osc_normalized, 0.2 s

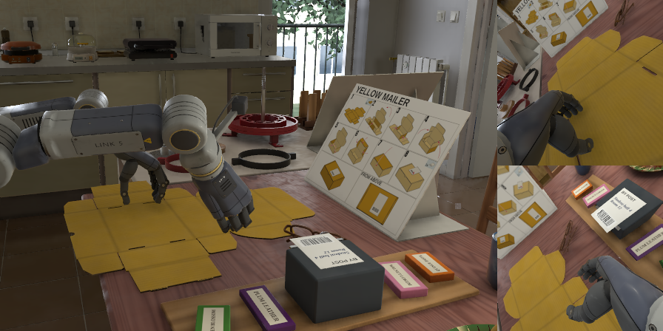R 693 -179 872, 14 84 -53, 57 -50 -65, 61, tips 15 9 124, 21 85 126, 4 86 125, -12 85 121, -28 87 109. L 589 101 787, -8 0 -100, -100 -5 8, 56, tips 15 -11 124, 21 -83 125, 4 -83 125, -12 -83 122, -28 -86 109. Base. Camera 391 -1042 1219, 36 89 -30, 93 -37 1

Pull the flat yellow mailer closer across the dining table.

[-0.017, -0.001, -0.067, -0.145, -0.001, 0.187, -0.16, 0.004, 0.015, 0.000, 0.000, -0.019, 0.000, -0.001, -0.009, 0.000, 0.000, -0.009, 0.000, 0.000, 0.000, 0.000, 0.053, 0.169, 0.014, 0.000, 0.041, 0.001, -0.22, 0.000, 0.000, 0.000, 0.000, 0.000, 0.000, 0.000, 0.006, 0.000, 0.000, 0.006, 0.000, 0.000, 0.000, 0.000, 0.000, 0.000, 0.000]
